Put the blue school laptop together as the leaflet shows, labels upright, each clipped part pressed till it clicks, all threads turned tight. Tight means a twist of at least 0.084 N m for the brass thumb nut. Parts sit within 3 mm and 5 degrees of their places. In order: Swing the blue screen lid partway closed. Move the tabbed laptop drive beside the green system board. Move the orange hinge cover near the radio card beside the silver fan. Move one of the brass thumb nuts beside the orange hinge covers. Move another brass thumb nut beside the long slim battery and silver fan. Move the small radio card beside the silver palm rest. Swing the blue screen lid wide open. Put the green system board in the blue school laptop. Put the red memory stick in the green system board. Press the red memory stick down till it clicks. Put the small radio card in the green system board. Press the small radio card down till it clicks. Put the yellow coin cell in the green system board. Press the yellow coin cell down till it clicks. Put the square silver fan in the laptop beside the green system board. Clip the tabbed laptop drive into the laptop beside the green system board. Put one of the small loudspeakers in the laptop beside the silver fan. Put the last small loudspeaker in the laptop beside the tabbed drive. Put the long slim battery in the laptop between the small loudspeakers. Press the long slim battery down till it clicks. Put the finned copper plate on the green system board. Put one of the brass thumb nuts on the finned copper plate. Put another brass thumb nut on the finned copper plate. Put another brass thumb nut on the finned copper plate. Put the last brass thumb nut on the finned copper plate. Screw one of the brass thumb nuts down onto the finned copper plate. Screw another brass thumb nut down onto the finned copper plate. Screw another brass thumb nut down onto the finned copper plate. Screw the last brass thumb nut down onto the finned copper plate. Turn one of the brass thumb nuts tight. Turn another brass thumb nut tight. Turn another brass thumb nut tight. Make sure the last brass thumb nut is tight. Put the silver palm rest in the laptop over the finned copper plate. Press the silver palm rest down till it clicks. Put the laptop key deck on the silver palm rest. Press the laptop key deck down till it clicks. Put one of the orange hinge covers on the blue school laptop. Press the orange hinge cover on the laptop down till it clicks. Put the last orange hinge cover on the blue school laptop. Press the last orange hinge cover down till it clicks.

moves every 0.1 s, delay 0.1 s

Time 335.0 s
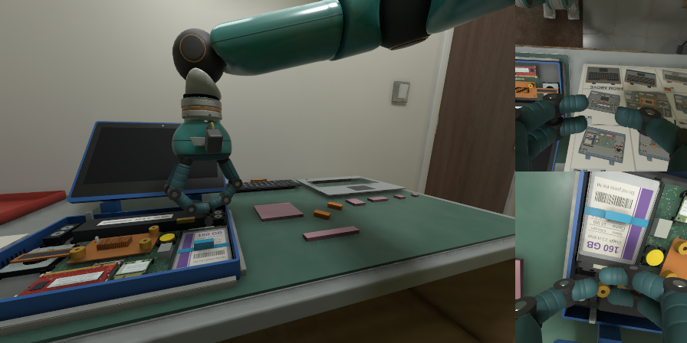C510 R474528313500600499414500450004t500489629i512507629m488513631e546454314 L400478267499600499404499474025t500522629i512480631m488480630e368445205

R451499480
R451501480
R453500481
R458501482e458502482
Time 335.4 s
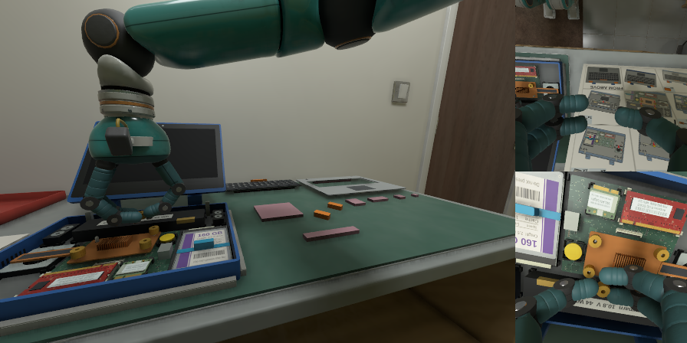C510 R455528305500600498414500450004t500489629i512507629m488513631e531457310 L400478267499600500404499474025t500522629i512480631m488480630e368445205

R472506488e473503487
R486511494
R495509498
hold
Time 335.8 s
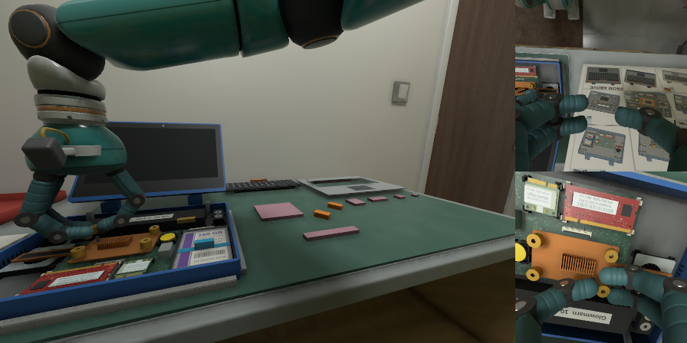C510 R444531300500600498414500450004t500489629i512507629m488513631e518459305 L400478267499600500404499474025t500522629i512480631m488480630e368445205

R500500500
R501500500501499500500
hold
R500500501
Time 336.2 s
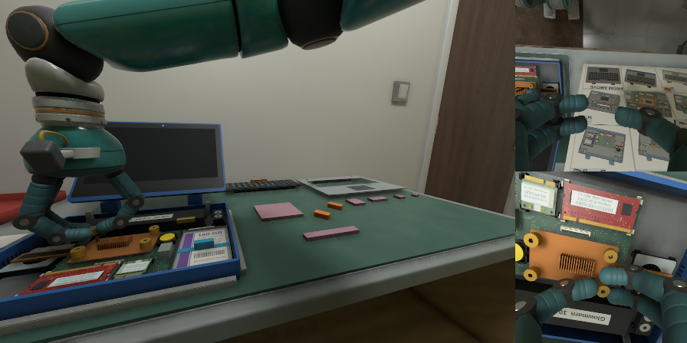C510 R444531300500600499414500449004t500489629i512507629m488513631e517459305 L400478267499600500404499474025t500522629i512480631m488480630e368445205

R499502502
R499503503
R500503502
R500503501
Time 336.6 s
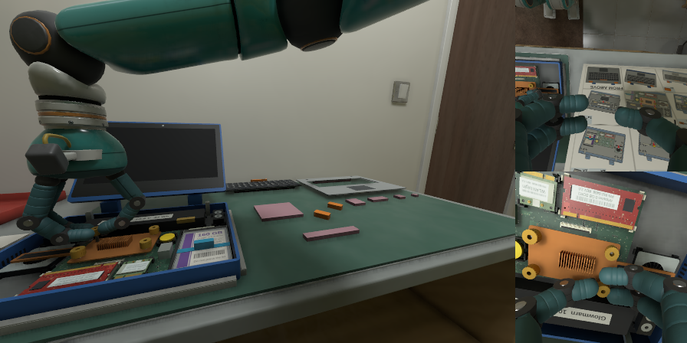C510 R444532301500600499414500449004t500489629i512507629m488513631e517460304 L400478267499600500404499474025t500522629i512480631m488480630e368445205

R500503500
R500503500
hold
hold
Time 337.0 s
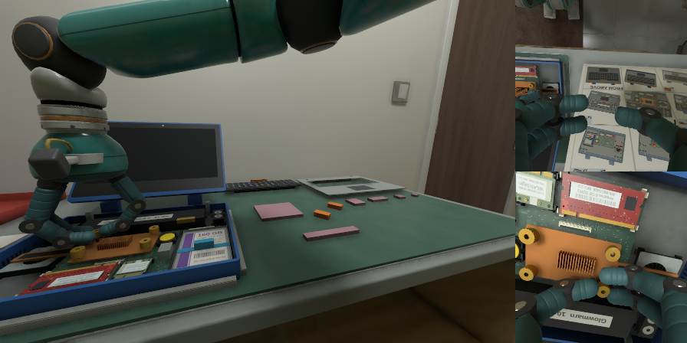C510 R444533301500600499414500449003t500489629i512507629m488512631e517461305 L400478267499600500404499474025t500522629i512480631m488480630e368445205

R500500500
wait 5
Rt500501500m500498499
Rt500501500m500499500
Rt500499500i500502500m500501500
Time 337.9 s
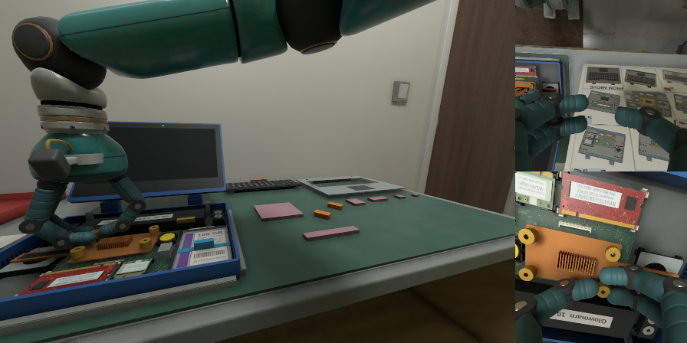C510 R444533301500600499414500449003t500489629i512507629m488513631e517461304 L400478267499600500404499474025t500522629i512480631m488480630e368445205

Rt500497500i500503500m500503500
Rt500495500i500505500m500504500
Rm500504500
Ri500505501m500502500
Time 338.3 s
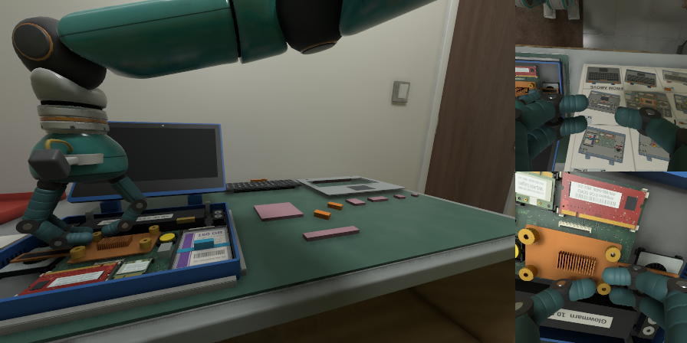C510 R444533301500600499414500449012t500485629i512511629m488516631e517461304 L400478267499600500404499474025t500522629i512480631m488480630e368445205

Ri500504501m500499500
Rt500499500
Ri500502500
hold
Ri500501500
hold
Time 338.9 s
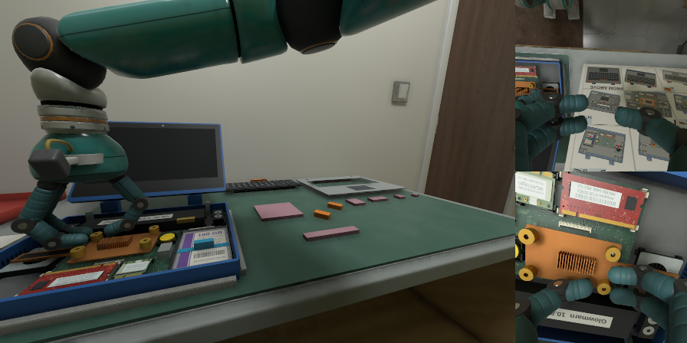C510 R444533301500600499414500449015t500484629i512515630m488515631e517461304 L400478267499600500404499474025t500522629i512480631m488480630e368445205

hold
R500495500
R500489500
R500486499
R500486499
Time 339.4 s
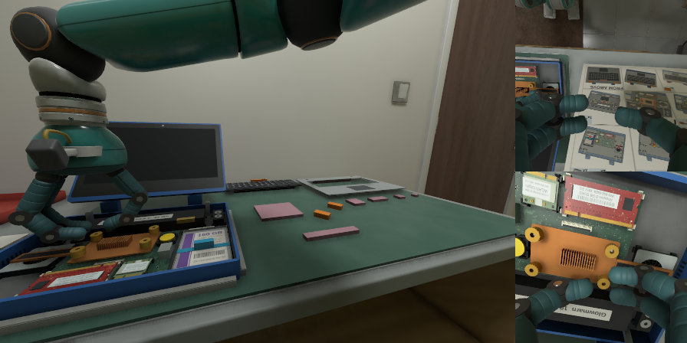C510 R444530301500600499414500449015t500484629i512515630m488515631e518459304 L400478267499600500404499474025t500522629i512480631m488480630e368445205

R500487500
R500489500
R500494500
hold
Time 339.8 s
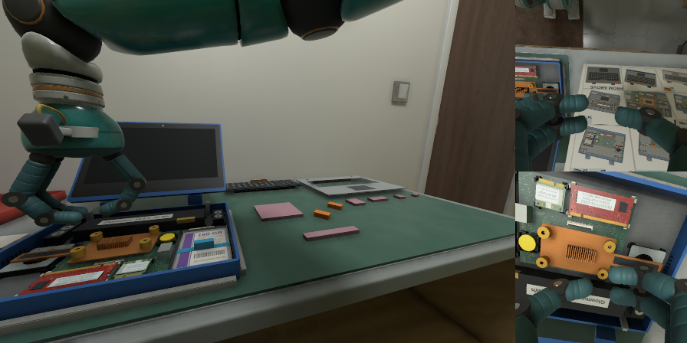C510 R444525301500600500414500449015t500484629i512515630m488515631e518457304 L400478267499600500404499474025t500522629i512480631m488480630e368445205

hold
Rt500501508i500491503m500491503
Rt500510507i500505505m500507505
Rt500517499i500511506m500512506
Rt500523488i500516506m500516506
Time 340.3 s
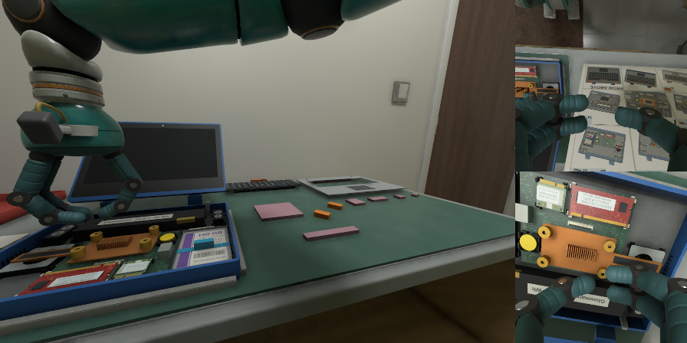C510 R444525301500600499414500449009t500492635i512517635m488519636e518457304 L400478267499600500404499474025t500522629i512480631m488480630e368445205

Rt500522487i500512505m500511505
Rt500520484i500508504m500508504
Rt500518483i500507504m500507504
Rt500515483i500506504m500507504
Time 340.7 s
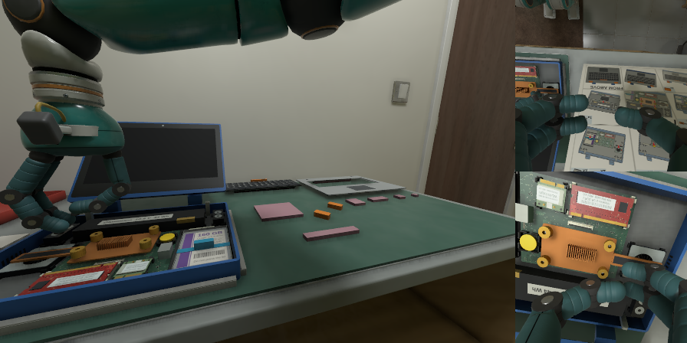C510 R444525301500600499414500449000t500518617i512530641m488531642e518457304 L400478267499600500404499474025t500522629i512480631m488480630e368445205

Rt500510487i500506503m500507503
Ri500506503m500507503
Rt500501496i500506503
Rt500499496i500505502
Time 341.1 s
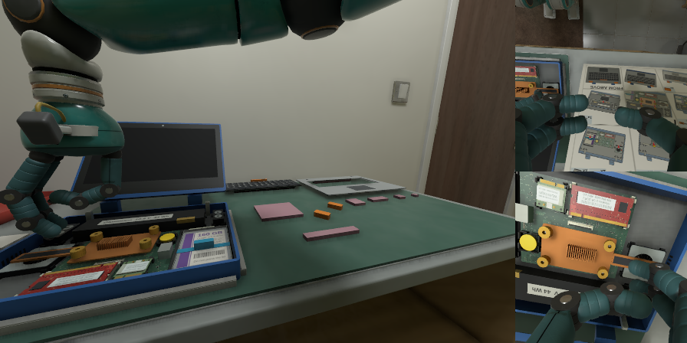C510 R444525301500600499414500449000t500527604i512538645m488540646e518457304 L400478267499600500404499474025t500522629i512480631m488480630e368445205

Rt500499496i500489501m500490500
Rt500499497i500490503m500488502
Ri500479496m500479496
Ri500479495m500479495
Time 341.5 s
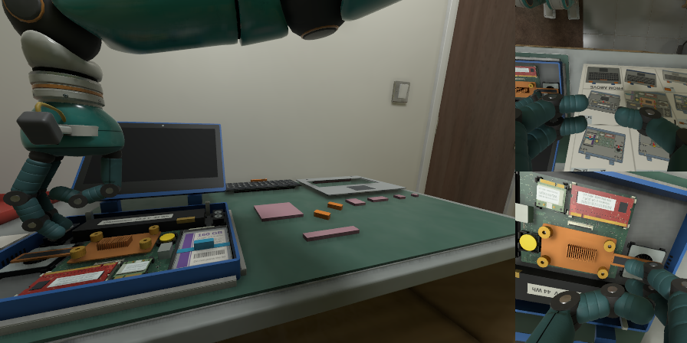C510 R444525301500600499414500449000t500526600i512528647m488528647e518457304 L400478267499600500404499474025t500522629i512480631m488480630e368445205

Ri500479494m500479494
Rt500500501i500480492m500481492
Ri500481490m500481490
Rt500501501i500482489m500482489
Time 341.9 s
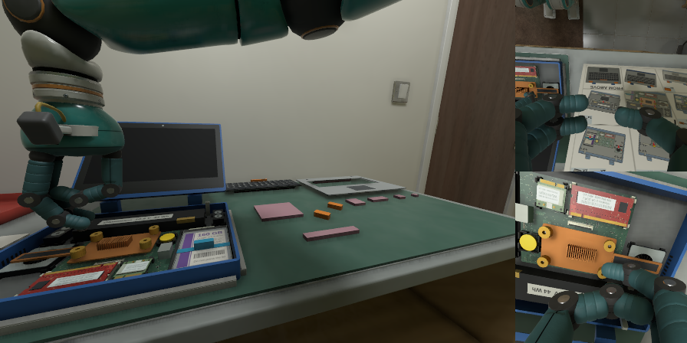C510 R444525301500600499414500449000t500526600i512503638m488504637e518457304 L400478267499600500404499474025t500522629i512480631m488480630e368445205

Rt500501502i500483488m500483488
Ri500484487m500484487
Ri500485487m500485487
Rt500503502i500486486m500486486
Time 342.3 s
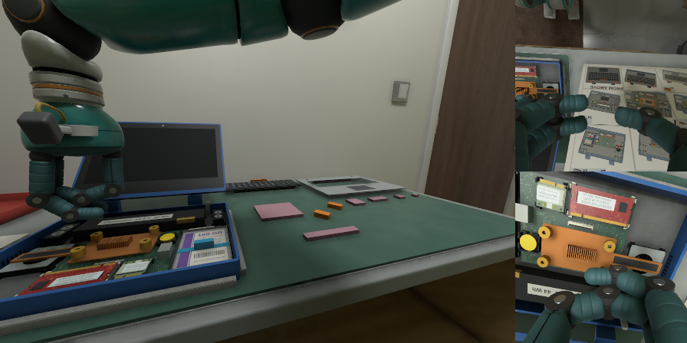C510 R444525301500600499414500449000t500524600i512492629m488492628e518457304 L400478267499600500404499474025t500522629i512480631m488480630e368445205

Rt500504503i500487486m500487486
R500500501501501500500t500504502i500487485m500488485
R501501502502503500500t500504500i500488486m500488486
R503503504504505501500i500489486m500489486
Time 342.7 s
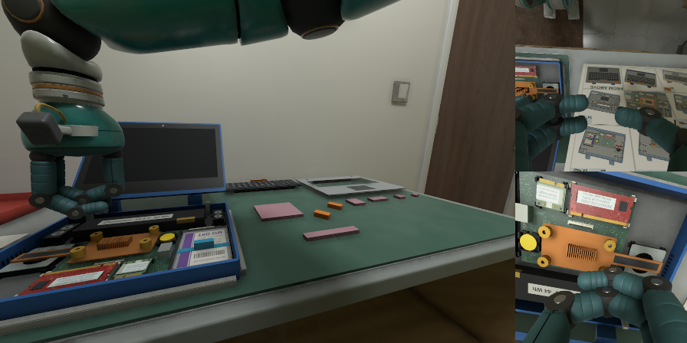C510 R444525301500600501413501451000t500522600i512488621m488488621e518456304 L400478267499600500404499474025t500522629i512480631m488480630e368445205

R505506506506508502500t500504500i500489486m500489486
R506507508508511503500i500490486m500489486
R506508509509512503500i500490486m500490486
R506508508509512503500t500505502i500490486m500490486e505493501
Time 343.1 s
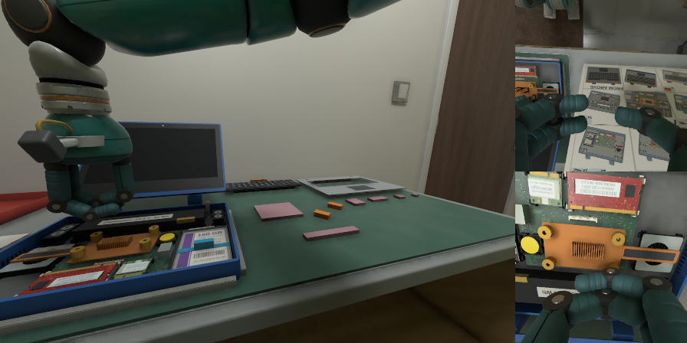C510 R446528305497599512407502464000t500522599i512487617m488487617e521455306 L400478267499600500404499474025t500522629i512480631m488480630e368445205

R505508506507509503500t500505503i500490486m500490486e504495501
R503506504504506502500i500491486m500491486e503499501
R501503503502503501500t500505504i500491486m500491486e501499500
R500501501i500491486m500491486
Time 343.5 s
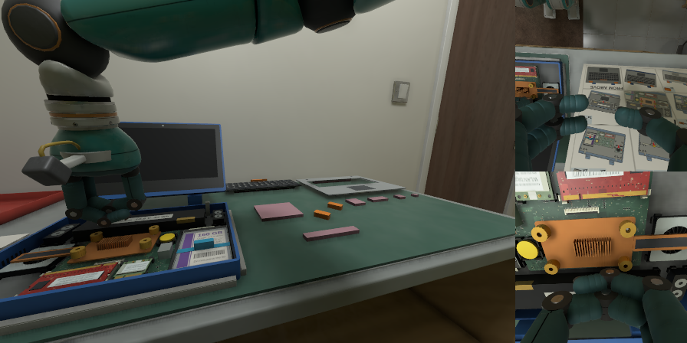C510 R448531307496598520403501474000t500522599i512487615m488487615e522454306 L400478267499600500404499474025t500522629i512480631m488480630e368445205

Rt500504502
hold
R500501500
R498506499t500504503i500491485m500491485
R497511498500500501500t500504504
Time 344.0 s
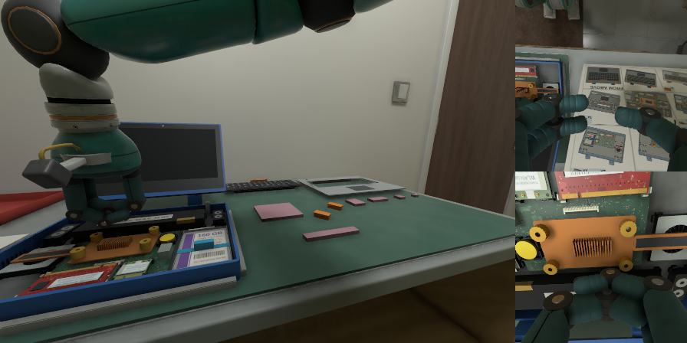C510 R447532307496598520403501474000t500523598i512487614m488487614e521454306 L400478267499600500404499474025t500522629i512480631m488480630e368445205

R498511499t500505505i500491485
R499508499m500491485
R498504496
R497503492t500504506
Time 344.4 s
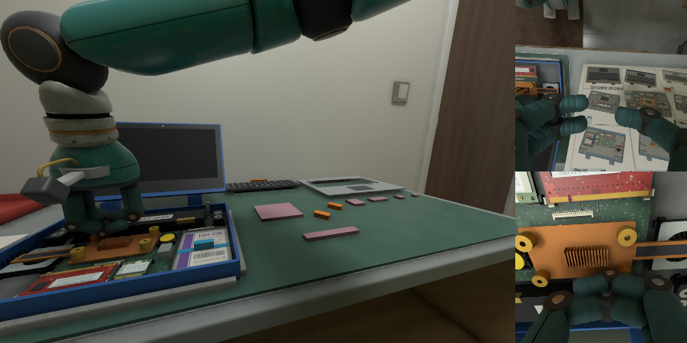C510 R447535306495598520403500474000t500523598i512487612m488487613e520456306 L400478267499600500404499474025t500522629i512480631m488480630e368445205

R493503492
R490502495i500492485
R489502500t500505507i500492486
R489502506
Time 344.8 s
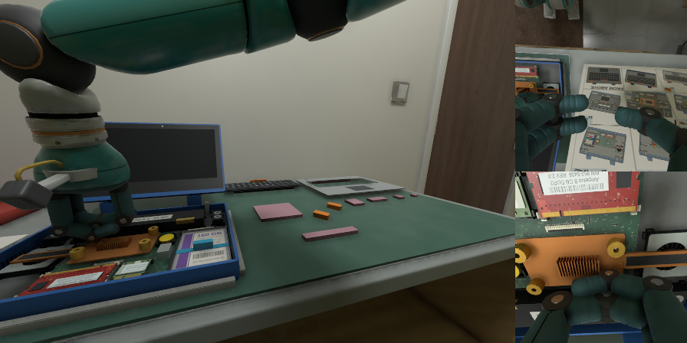C510 R444535304495598520404500474000t500523598i512487612m488488613e518457305 L400478267499600500404499474025t500522629i512480631m488480630e368445205

R494503512t500504505
R500504515m500491485
R507505513
R512505508500500499500
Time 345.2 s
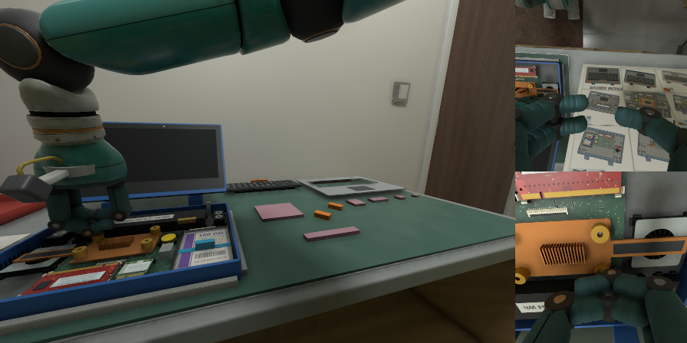C510 R443535307494598520403500474000t500524598i512488613m488488613e518457305 L400478267499600500404499474025t500522629i512480631m488480630e369445205

R512505500m500491486
R509505495
R505505492
R500505490e497498498
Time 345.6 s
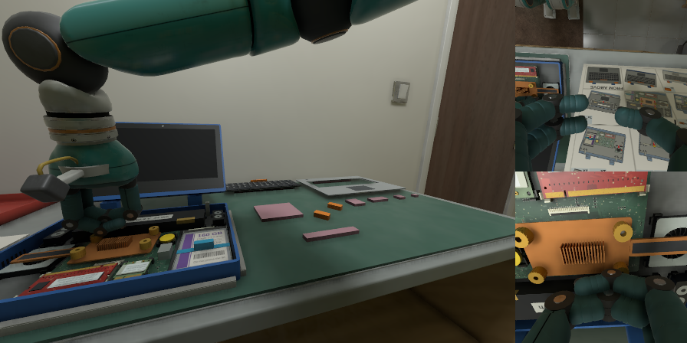C510 R446535306495598520403500474000t500524598i512488612m488488613e520457306 L400478267499600500404499474025t500522629i512480631m488480630e368445205

R495504492e493499496
R491503495e491501495
R489503500
R489503506
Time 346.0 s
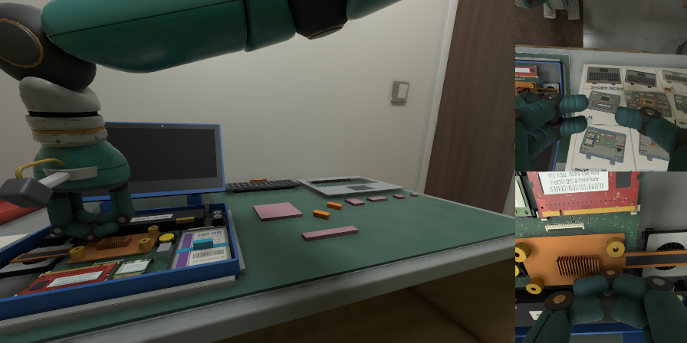C510 R444535304495598519404500473000t500524598i512488612m488488613e518456305 L400478267499600500404499474025t500522629i512480631m488480630e368445206

R495504512
R502504514
R508505512
R511505507
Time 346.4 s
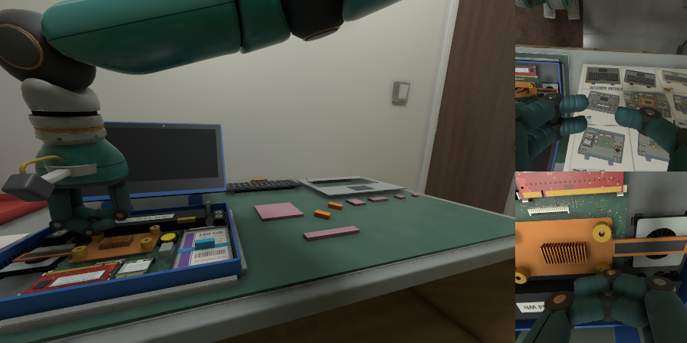C510 R443535307494598519404500474000t500524598i512488612m488488613e518457305 L400478267499600500404499474025t500522629i512480631m488480630e368445205

R511505500
R509505496
R505505492
R501505491
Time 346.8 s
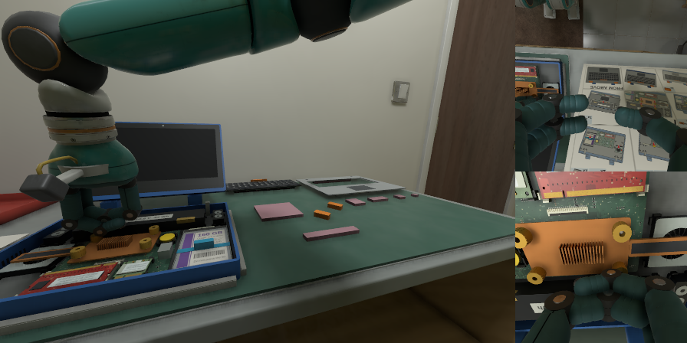C510 R446535306494598520403500474000t500524598i512488612m488488613e520456306 L400478267499600500404499474025t500522629i512480631m488480630e368445205

R496504492
R491504495
R490504500
R491504506
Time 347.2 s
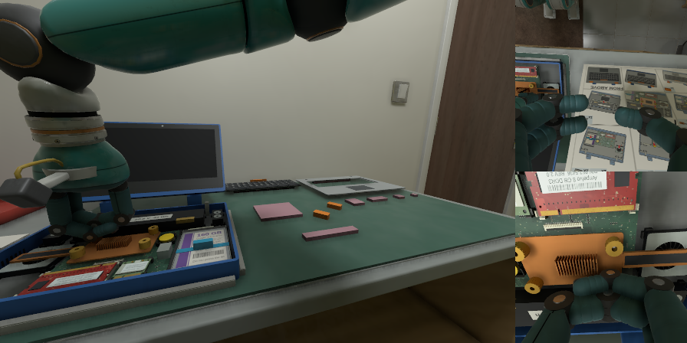C510 R444535304495598519404500473000t500524598i512487612m488488613e518457305 L400478267499600500404499474025t500522629i512480631m488480630e368445206

R495504511
R501505514
R507505511
R511505506
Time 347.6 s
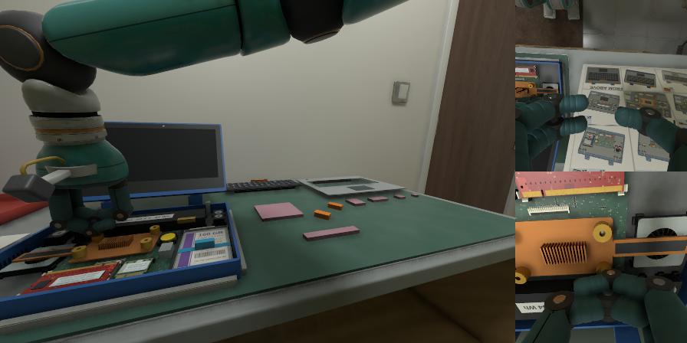C510 R443535307494598520404500474000t500524598i512488612m488488613e517458304 L400478267499600500404499474025t500522629i512480631m488480630e368445205

R511505500e506497503
R510505497e505496502
R507505497
hold
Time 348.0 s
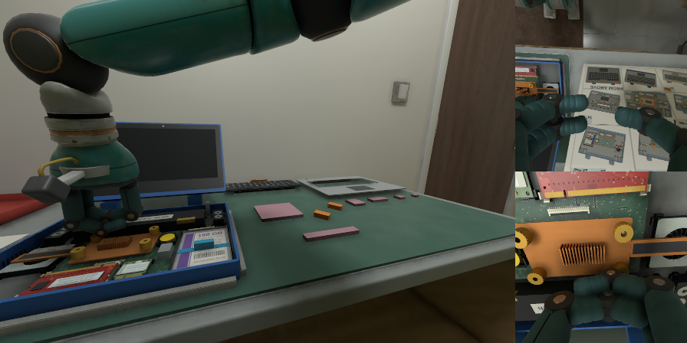C510 R447535307495598520403500474000t500524598i512488612m488488613e521456306 L400478267499600500404499474025t500522629i512480631m488480630e368445205

hold
hold
R498505495
R496506491
R493507490
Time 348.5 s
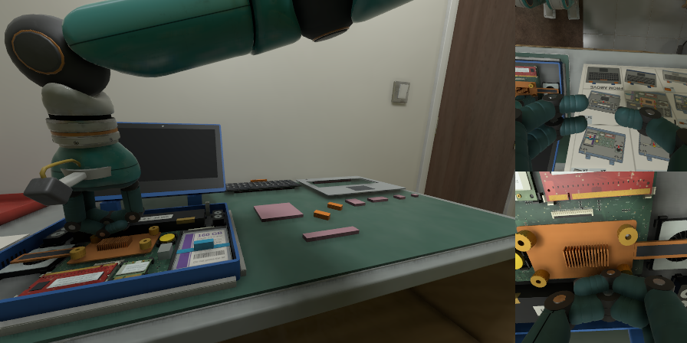C510 R447536307495598520403500474000t500524598i512487612m488488613e520456306 L400478267499600500404499474025t500522629i512480631m488480630e368445205

R490506494
R488506500
R489506507
R494505514
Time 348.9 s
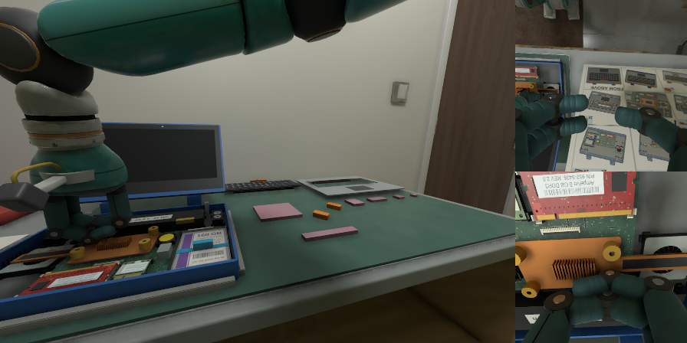C510 R444536303494598519404500473000t500524598i512487612m488488613e517457305 L400478267499600500404499474025t500522629i512480631m488480630e368445206

R501505516
R508506515
R514507509
R515507501
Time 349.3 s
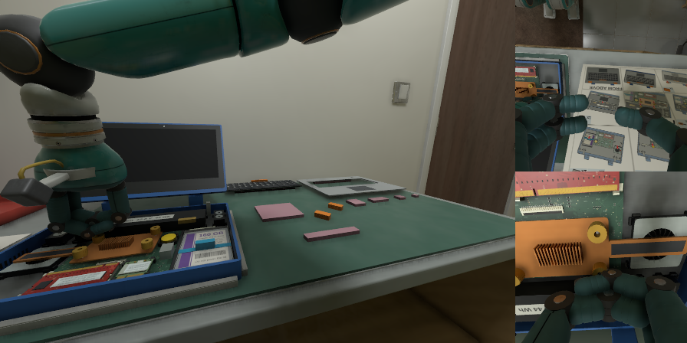C510 R443535308494598520403499474000t500524598i512488612m488489613e519458305 L400478267500600500404500474025t500522629i512480631m488480630e369445205

R513508494
R506508490
R500508489
R494507490
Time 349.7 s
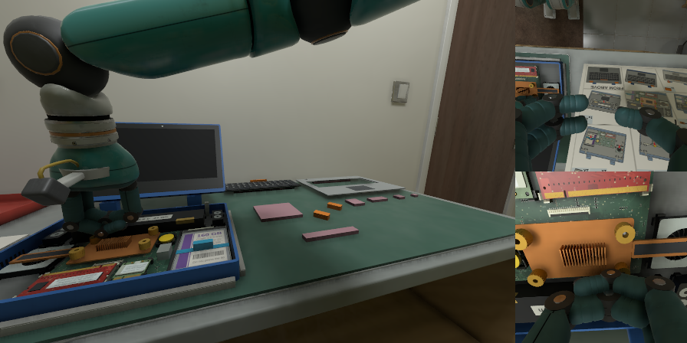C510 R446536306494598520403500474000t500524598i512488612m488488613e520457306 L400478267499600500404499474025t500522629i512480631m488480630e368445205

R490506493
R489506500
R490506507
R495506512
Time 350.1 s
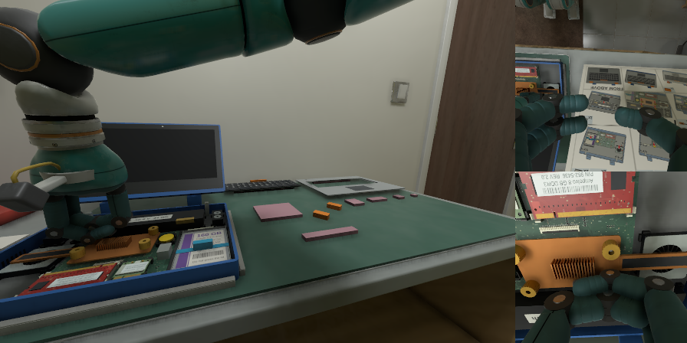C510 R443536304494598519404500473000t500524598i512487611m488488613e517458304 L400478267499600500404499474025t500522629i512480631m488480630e368445206

R500506515e500501500
R506507515e503500502
R511507514
R512508505
